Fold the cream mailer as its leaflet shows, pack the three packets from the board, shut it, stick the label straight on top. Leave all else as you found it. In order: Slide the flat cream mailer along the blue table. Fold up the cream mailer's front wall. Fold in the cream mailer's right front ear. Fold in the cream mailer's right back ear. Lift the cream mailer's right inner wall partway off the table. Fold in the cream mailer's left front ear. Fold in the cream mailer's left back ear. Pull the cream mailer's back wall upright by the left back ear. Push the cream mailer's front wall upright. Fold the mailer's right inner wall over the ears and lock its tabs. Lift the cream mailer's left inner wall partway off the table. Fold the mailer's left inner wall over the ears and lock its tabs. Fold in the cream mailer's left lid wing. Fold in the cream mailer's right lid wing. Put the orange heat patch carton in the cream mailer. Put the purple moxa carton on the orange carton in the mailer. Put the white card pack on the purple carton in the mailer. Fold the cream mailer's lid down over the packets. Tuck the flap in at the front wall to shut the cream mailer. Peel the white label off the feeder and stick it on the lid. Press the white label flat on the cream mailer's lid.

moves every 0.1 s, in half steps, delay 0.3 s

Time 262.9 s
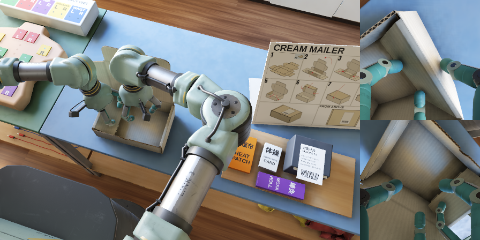C566 R467699348498600500401498513054t500466647i531518646m469518647e521623303 L440718352513599498405513528057t500543647i529482647m472483646e363650342

R488474510502510508500t500503500i496498500m504498500 L491516497539498505500t500463486i467520476m532519477
R491474511502510506500t500504499i497498499m504498499 L493512496541498498500t500466485i468521475m531518477
R493474511502510506500t500509497i489493496m512493495 L493508496542498494500t500472486i478516484m522515483
R491472511500508506500t500502499i498499499m503499499 L490508495543498491500t500471486i484514490m519515487
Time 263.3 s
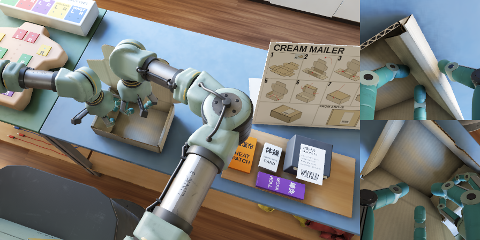C566 R466696349495600501402494517036t500474647i523513646m477513647e521622303 L439721353507599513404503528028t500531645i515489642m486491642e365650342

R486474510500508506500t500498501i502501501m498501501 L487510498545500489500m518516486
R470486518502508506500 L487512498543500489500t500473486i483515486m519515485
R449500524502510506500 L485512500541500490500t500478489i488512491m515512489
R432512529502510508500 L485512500537498491500i487513490m515513488
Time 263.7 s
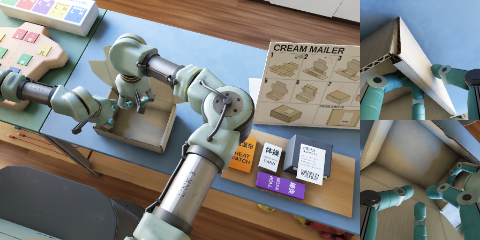C566 R464692351491600502403491522023t500480645i517510644m484509644e520620303 L438721353510593535404500528012t500525645i504493638m494493639e364653341

R426516531502508506500 L487512500531498491500t500474486i483516485m520516483
R444512521501506504500 L489510499523498493500t500479489i488513490m515513488
Lt500486493i494509495m508509494
R487500504501502502500 Lt500493497i501505500m501505499
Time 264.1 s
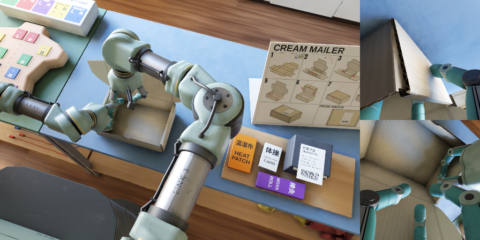C566 R457692355488599503405487527031t500476647i521512646m480512646e516621306 L437721353515583554404500528012t500524645i504491639m494492640e361659338

Lt500499499i507502503m495501502
Lt500501500i509501504m493500503
Lt500502500i509500504m493499503
R498498499 L493512496507502502500t500497499i503504501m501503500
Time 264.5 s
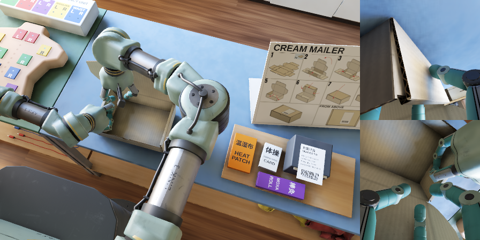C566 R451693357487599504405486529032t500476647i521512646m480512646e510622308 L437721353517580558404501526012t500523644i505491639m493492640e360661337

R490504501499500496500 L491508497t500485494i489512492m515510491
R482512503498500494500m499501500 L491504497t500474486i476518479m527516477
R473520508497498490500 L487504500t500473485i476519478m525516477
R469522509497498490500 L487504500t500470483i479519480m525518477
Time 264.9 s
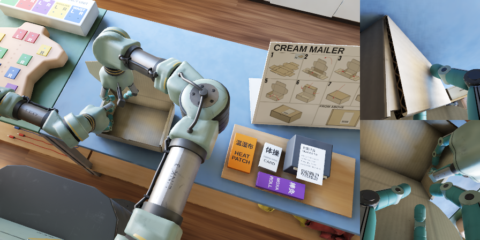C566 R451693358486599504405486529032t500476647i521512646m480512646e510622308 L436722354517579559404501527019t500524644i510490642m488493643e360662337

R469522509499498490500 Li480517482m526517477
R469522509499500490500 Lt500476486i479513483
R469522509499500490500 Li478513482m526515478
R469522509497500490500 Lt500476486
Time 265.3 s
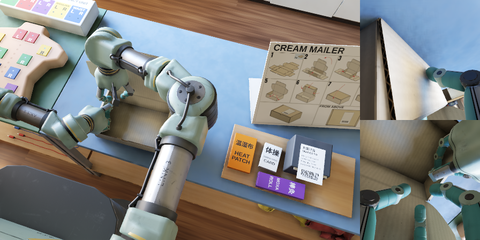C566 R447696359491600502405491528032t500476647i521512646m479512646e505623311 L435723354517578560404500527003t500517642i503497638m493497639e359662336

R471522509497498490500 Li477514481m527515477
R475522508498498492500m499500501 Lt500475485i477514480
R479522506498498494500 Li476514480m527516476
R485522505499500496500 Li476514479
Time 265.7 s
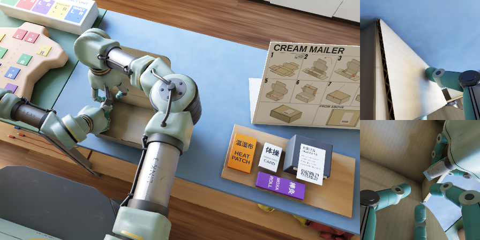C566 R443700361496600501404496528032t500476647i521512646m480512646e497625313 L435723354517578560404500527003t500516643i503496639m494496640e359662336

R489520503
R492518500499500498500m499499500 Lt500475484
R496514499
hold
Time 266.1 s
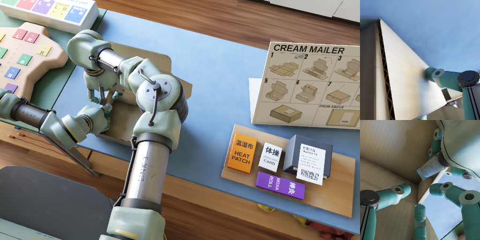C566 R440704362499600500404499527032t500476647i521512646m479512647e490628314 L434723354517578560404500527003t500516643i503496640m494496641e359662336

Rm500500499 Li476513479
hold
hold
R499502498
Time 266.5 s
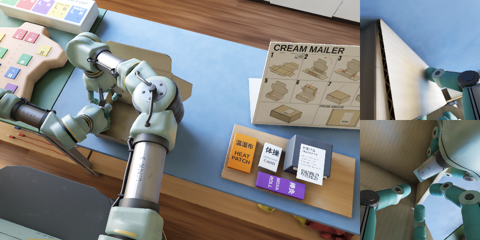C566 R439706362500600500404500527032t500476647i521512646m479512647e488629314 L434723354517578560404500527003t500516643i503496640m494496641e359662336

R499504496
R499508496500502500500m498501500 Li475513479
R498512494
R499518496m498501501
R499524496 Li475512479
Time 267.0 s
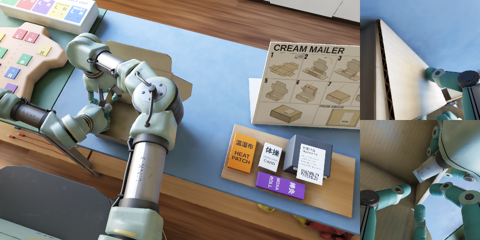C566 R439707362500600500404500528032t500476647i521512646m480512646e488630314 L434723354517578560404500527003t500516643i503496640m494496641e359662336

Rm499500501
R501516498 Lm527517475
Ri499501501
Ri499502502
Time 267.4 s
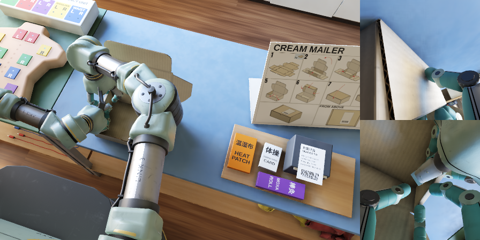C566 R438709362500600501404500528032t500476647i521511646m479511646e487631314 L434723354516578560404500527003t500515643i503496640m494496641e359662336

Rm498502502
Ri499503502m498503502
R505516496i499504502 Lt500481489i480509485m522513482
R505522496m498504502 Lt500493497i492503496m508505495
R505530496 Lt500501500i501500500m499500500
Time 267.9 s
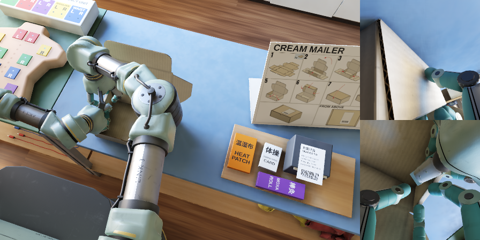C566 R438709362499600501404499528031t500476647i521510646m479510646e487632314 L434723354516578560404500527003t500515643i503496640m494496641e359662336

R505530496i499505502m498504502 Lt500502500i501499500m499499500
Rm498505502 Lt500503500i502499500m498499500
Lt500503500i503499500m497498500
Ri499506503 Lt500513502i517492503m487493502
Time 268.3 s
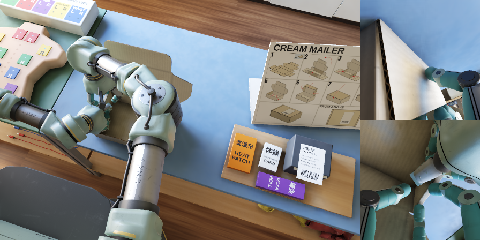C566 R438709362499600501404499528031t500476647i521510646m479510646e487632314 L434723354516578560404500527006t500517643i505495641m493495642e359662336

Rm498506502 Li523489504m485492503
Lt500508503i525488505m486493504
Ri501506503m497505503 Li521491503m491496502
Ri503506504m496505503 Li515494502
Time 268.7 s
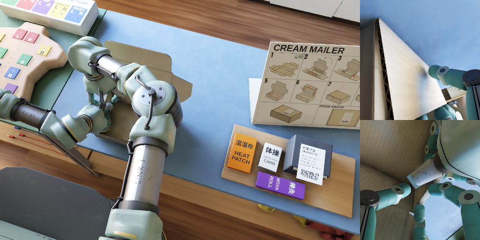C566 R438709362499600501404498528030t500476647i520511646m480511646e487632314 L434723354517578560404500527023t500526644i513491642m486491643e359662336

Ri505506504 Lm497499501
Ri507505505m494504504 Lt500501500i507498502m498499501
R504526493i509505505m493504504 Li506499502m498499501
Ri510506505m492504504 Li505500502
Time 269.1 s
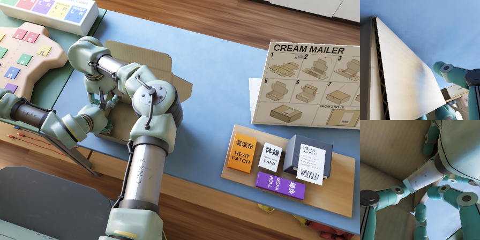C566 R438709362499600501404498528027t500476647i515512645m482512645e487632314 L434723355516578561404500527048t500530647i532481646m475486646e359662336

Ri511506505m491504504 Li504500502m499499500
Ri512506505 Li503501502
R504524493i514506506m490504505 Li503501501
R504504493i515506506m489504505 Li502502501m498499500
R508480491t500501500i516506506m488504505
R521454485498500501500i517505505e529464500 Li501502501
R539434476499498504500i515504504m489502503e562450492 Li501502500
R565428459502492506500i501499499e593448484 Li501502500
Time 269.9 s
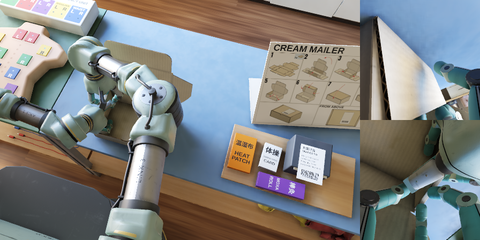C566 R438709362499600501404499528029t500476647i516513646m482513646e487632314 L435723354517578560404500527049t500531647i530482647m473484647e359662336

R584436439501484504500i492496497m498498499e615454471 Li501502500m501500500e503496503
R598456422500476500500t500499500i490495496m501498498e617464464 Li500502500m501501500
R602470415498470494500i491490496m503497498e611470458 Li499501500
R577486429496476495500i497491497m505498498e578484468 Li499500500
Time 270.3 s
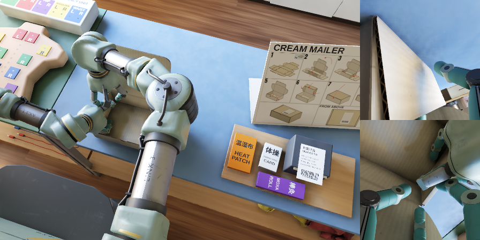C566 R444701359497600501403497526045t500477647i529519650m471516650e495626313 L435723354517578560404500527049t500531647i530485647m472483647e358662336

Ri499497499m506498498e542492481
R517496480i501499500m505499498 Li499499500
hold
Rm502500500
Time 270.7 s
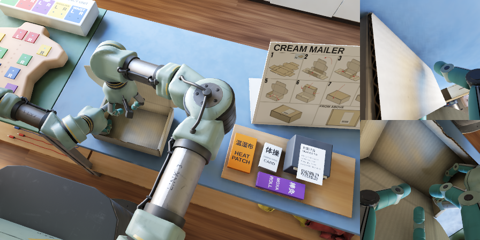C566 R458696348499600501401499513034t500476647i519512646m475513648e513620307 L435723354517578560404500527047t500531647i528486647m473485647e359661337

Li500499500
R501500496t500496500i505503500m497502500 L499492498t500504500i503497499m497498500
R508510493t500487500i512507500m489506500 L499462498t500512500i511493499m490494500
R517524488t500484500i514508500m486508500 L499428498t500513500i512493500m489493500
R525534486 L498402499498502499500
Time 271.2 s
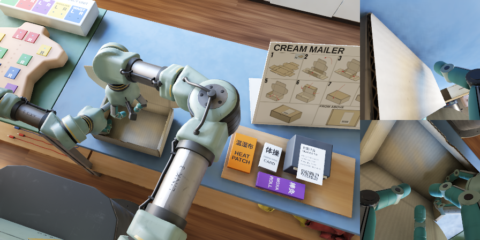C566 R459696346499600500401499511032t500476647i520512646m479512647e515620306 L434723354517578560404500527046t500531647i527485647m473485647e359662337

R526538484i506504500 L490398495493504498500
R525538486 L477412492485510492500m498499500
R519540488 L461430489476516489500
R514540490 L447446485468520483500
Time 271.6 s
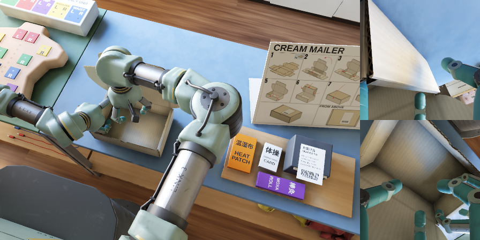C566 R461699345499600500401499511061t500461647i533519646m467519647e516622305 L434715354517578560404500527070t500544647i538478647m463479647e358658338

R508540493 L438456481463524480500
R505542494 L433460481459526477500
R503542497 L434464482459528477500
R501542498 L438468494463528474500
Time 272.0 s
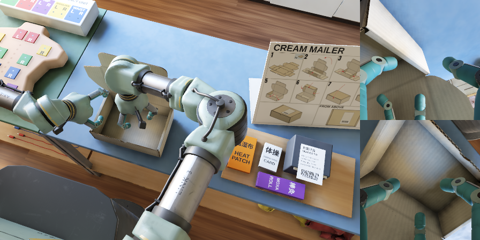C566 R465706344499600500401499511066t500459647i535520646m465520647e519626304 L430704352525583550406508533073t500545647i539477647m462478647e347649340

R501542498 L444472509466526471500
R501540498 L453480537472524464500
R501542498 L461488564479524458500
R501540498 L467496592486522454500
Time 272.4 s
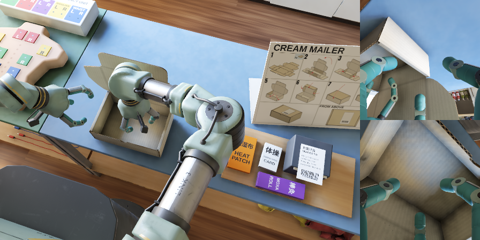C566 R465713343499600500401499511066t500459647i535521646m465520647e519631303 L420699349540588527413527542073t500545647i539477647m462478647e326641334

R501542498 L472500609492520452500
R501542498 L486502619498516452500
R501542498 L500500623504512453500
R501536498 L521498623513508454500
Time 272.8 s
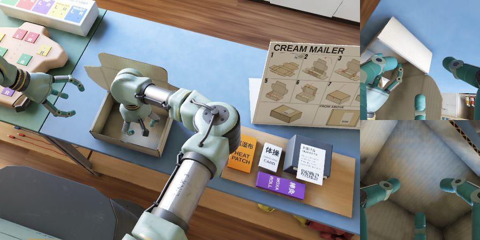C566 R465719343499600500401500512066t500459647i535521646m465520647e518636303 L413697356559580508427549548074t500545647i539477647m462478647e314638326

R501532498 L537496621521504458500
R501526498 L555498605522502464500e586564528
R501526496 L567500584521500473500
R501528496 L583502552
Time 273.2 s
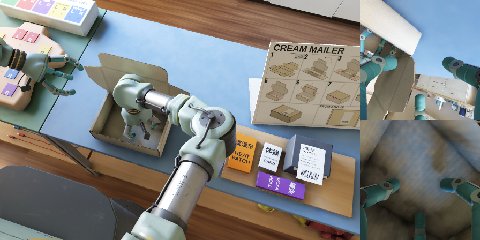C566 R465727343499600500401499512066t500459647i535521646m465520647e517642302 L413697378579561503447566553074t500545647i539477647m462478647e319649327

Ri500500501 L589504525508498491500
L571504508
Ri500501502m498502501
Rt500502501
